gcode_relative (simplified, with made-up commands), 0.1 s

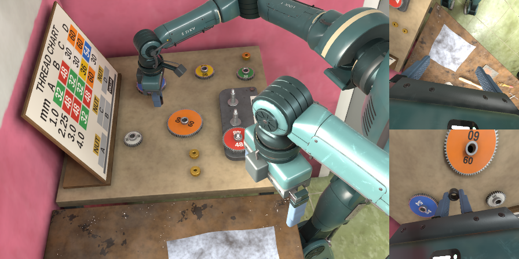R 416 -562 51, 0 -1 -100, 52 86 0, 23. L 417 12 349, 0 0 -100, 0 100 0, 110. Base. Camera 665 317 979, -24 -59 -77, -89 45 -7

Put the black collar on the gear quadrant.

T1 G91 G1 X-19.7 Y10.3 Z6.1 A0.0 B0.1 C0.2 S13.7
